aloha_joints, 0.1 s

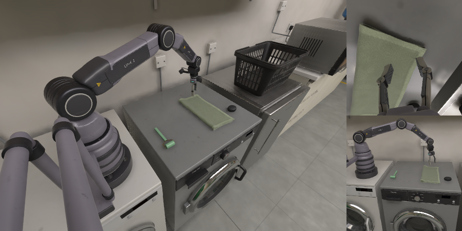R joints -15 72 58 -1 40 -109, 598 156 71, 16 4 -99, 81 57 15, 44. Camera 28 -431 575, 43 62 -66, 82 -57 0
[-0.258, 1.252, 1.018, -0.010, 0.704, -1.910, 0.48]

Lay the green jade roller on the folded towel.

[-0.235, 1.144, 1.290, -0.028, 0.585, -1.769, 0.48]
